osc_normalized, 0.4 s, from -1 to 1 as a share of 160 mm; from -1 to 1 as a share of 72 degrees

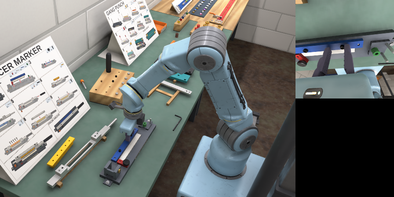R 424 114 901, 0 0 -100, 11 -99 0, 33. Base. Camera 85 862 1717, 28 -73 -62, -90 -42 9

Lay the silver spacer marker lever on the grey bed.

[0.125, 0.185, 0.095, -0.002, -0.002, 0.153, 0.09, 0.000, 0.000, 0.000]
